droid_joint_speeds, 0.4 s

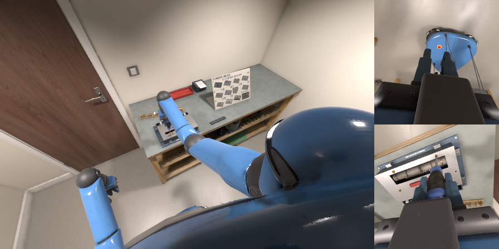R joints -4 39 62 0 -101 -167, 656 -176 1055, 0 0 -100, 16 99 0, 30. L joints 3 -3 114 0 -111 -3, 410 231 1003, 1 0 -100, 0 -100 0, 22. Torso joints 844. Base. Head -27 52. Camera 96 -34 1763, 55 -28 -79, -45 -89 0

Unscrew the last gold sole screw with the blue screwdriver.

[-0.01, -0.01, 0.09, -0.01, -0.08, 0.98, 1.00, 0.00, -0.01, 0.01, 0.00, 0.00, 0.00, 0.77, 0.000, 0.000, 0.000, 0.000, 0.00, 0.00]
